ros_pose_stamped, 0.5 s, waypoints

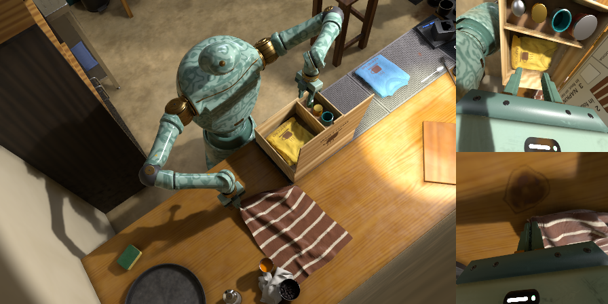R 517 -274 48, 22 1 -97, 0 100 1, 3. L 402 209 269, 7 -23 -97, 100 0 7, 40. Base. Camera 1056 -427 1650, -43 15 -89, 59 79 -15
right_pose: {position: {x: 0.5170, y: -0.2739, z: 0.0478}, orientation: {x: 0.001, y: 0.994, z: 0.005, w: 0.112}}
right_gripper: {position: 0.0025}
left_pose: {position: {x: 0.4023, y: 0.2091, z: 0.2694}, orientation: {x: 0.706, y: 0.699, z: -0.055, w: 0.105}}
left_gripper: {position: 0.0402}
base: {forward: 0.0000, left: 0.0000, turn_left: 0.000}

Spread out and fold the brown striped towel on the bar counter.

right_pose: {position: {x: 0.4634, y: -0.3106, z: 0.0471}, orientation: {x: 0.000, y: 0.997, z: 0.005, w: 0.081}}
right_gripper: {position: 0.0014}
left_pose: {position: {x: 0.4023, y: 0.2093, z: 0.2693}, orientation: {x: 0.706, y: 0.699, z: -0.055, w: 0.105}}
base: {forward: -0.0001, left: 0.0000, turn_left: 0.000}
